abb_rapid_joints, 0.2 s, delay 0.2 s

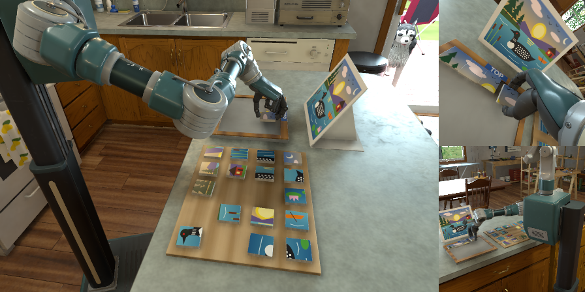R joints 62 23 -76 92 28 -89 83, 604 -24 981, -1 -1 -100, 94 -33 0, 46, tips 15 16 125, 24 76 125, 7 77 125, -10 42 57, -22 41 52. Torso joints 816. Base. Camera 286 -835 1472, 15 80 -58, 98 -20 -2
MoveAbsJ [62.1,23.3,-76.0,91.9,27.8,-89.2,83.0], vmax, fine, tool0;
g_MoveTo 45.7;
Set_thumb [14.7,15.9,124.6];
Set_index [23.8,76.1,125.3];
Set_middle [6.7,76.9,125.3];
Set_ring [-9.9,41.6,57.1];
Set_little [-21.8,41.3,51.9];
Set_torso [816.4];
Set_base [0.0,0.0,0.0];

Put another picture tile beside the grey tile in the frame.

MoveAbsJ [62.0,22.0,-75.8,90.5,27.4,-89.9,84.0], vmax, fine, tool0;
g_MoveTo 30.9;
Set_thumb [16.7,24.9,123.6];
Set_index [22.8,71.5,125.0];
Set_middle [6.6,74.1,124.8];
Set_ring [-9.9,42.6,56.1];
Set_little [-21.4,41.3,51.9];
Set_base [0.1,0.0,0.0];
